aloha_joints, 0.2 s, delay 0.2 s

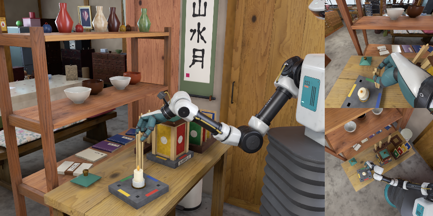R joints 32 -5 92 -16 -73 63, 641 -221 201, 48 36 -80, 61 -79 1, 7, tips 15 31 124, 16 60 125, 7 45 63, -10 43 56, -22 42 51. Torso joints 378. Base. Camera 708 882 640, -13 -95 -27, -99 14 1
[0.553, -0.080, 1.608, -0.277, -1.274, 1.097, 0.07, 0.015, 0.031, 0.124, 0.016, 0.060, 0.125, 0.007, 0.045, 0.063, -0.010, 0.043, 0.056, -0.022, 0.042, 0.051, 0.378, 0.000, 0.000, 0.000]

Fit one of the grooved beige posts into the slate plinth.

[0.550, -0.079, 1.602, -0.278, -1.265, 1.100, 0.08, 0.016, 0.029, 0.124, 0.016, 0.062, 0.125, 0.007, 0.044, 0.063, -0.010, 0.043, 0.056, -0.022, 0.042, 0.051, 0.378, 0.000, 0.000, 0.000]
